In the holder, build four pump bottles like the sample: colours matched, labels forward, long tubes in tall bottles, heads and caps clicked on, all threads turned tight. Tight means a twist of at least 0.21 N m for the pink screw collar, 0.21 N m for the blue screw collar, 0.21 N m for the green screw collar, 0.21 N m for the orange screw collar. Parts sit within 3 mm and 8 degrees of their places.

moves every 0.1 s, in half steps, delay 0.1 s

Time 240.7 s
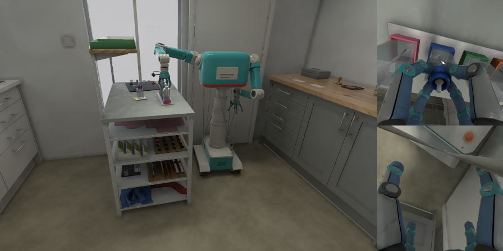C524 R631690776499600500508500600126t500427623i572500623m500572623r428500623e660625710 L458597639501600500404501529026t500519622i521500622m500480622r481500622e442534709

L500498498500500500500t500490495i486500494m500515493r515500493
L500498498500496500500t500501500i499500500m500501500r501500500
Lt500501500i501500500m500499500r499500500
L500498500500500500500t500502500i502500500m500497500r498500500
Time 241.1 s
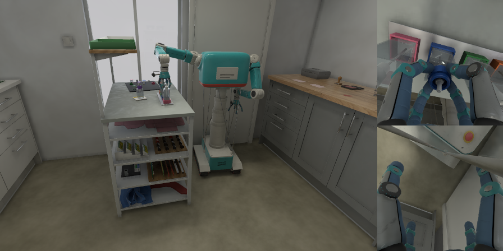C524 R631690776499600500508500600126t500427623i572500623m500572623r428500623e660625710 L458597639501600500403501526029t500521623i522500623m500479623r480500623e442534709

Lt500503500i503500500m500497500r497500500
L500494500t500508500i508500500m500493500r491500500
L500474500m500493500
L498450504
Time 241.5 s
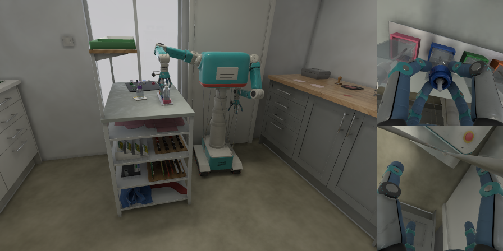C524 R631690776499600500508500600126t500427623i572500623m500572623r428500623e660625710 L458596639501600500404501526039t500527623i527500623m500474623r474500623e442534709

L494430520
L488422537t500501500
L478430562500502500500
L470444583
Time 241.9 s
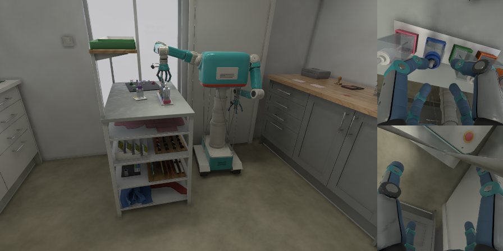C524 R631690776499600500508500600126t500427623i572500623m500572623r428500623e660625710 L456582645501600500404501527046t500530623i530500623m500470623r470500623e441532714

L464464601502502500500
L461480609502502500500
L459494611
L459504611
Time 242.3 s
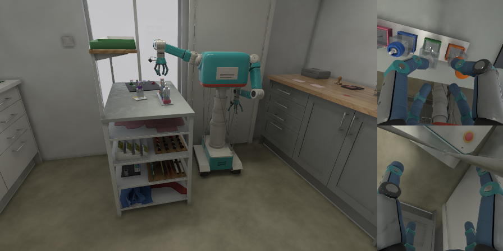C524 R631690776499600500508500600126t500427623i572500623m500572623r428500623e660625710 L448575667500600500404500528047t500530623i530500623m500470623r470500623e438528735

L459512611502502500500
L459516609
L460522607e528510605
L462528607e532520602
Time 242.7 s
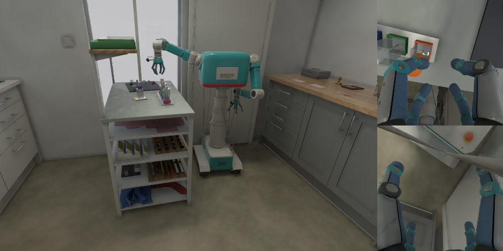C524 R631690776499600500508500600126t500427623i572500623m500572623r428500623e660625710 L439579690500600500404500529047t500530623i530500623m500470623r470500623e442527760

L462532607e541518598
L464536607500498500500e546520589
L466538605
L466540603
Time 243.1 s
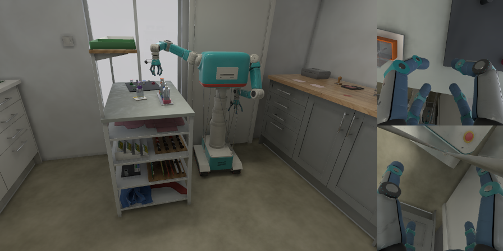C524 R631690776499600500508500600126t500427623i572500623m500572623r428500623e660625710 L431587714500600500404500529047t500530623i530500623m500470623r470500623e450531781

L464542603500500500500
L466544603
L468546601500498500500
L468546601
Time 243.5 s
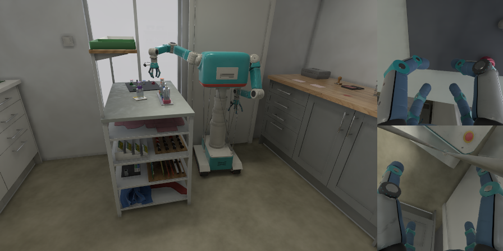C524 R631690776499600500508500600126t500427623i572500623m500572623r428500623e660625710 L424596737500600500404500528047t500530623i530500623m500470623r470500623e462537796

L468546601500498500500
L468544597
L474536578500498502500
L482526557
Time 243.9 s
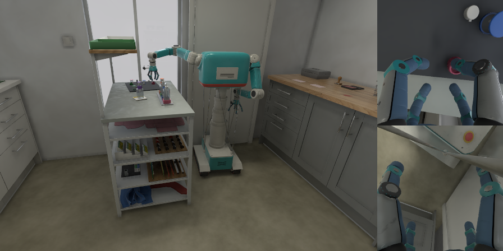C524 R631690776499600500508500600126t500427623i572500623m500572623r428500623e660625710 L417607758500600499404501527047t500530623i530500623m500470623r470500623e471543804

L491514529
hold
hold
L500496498
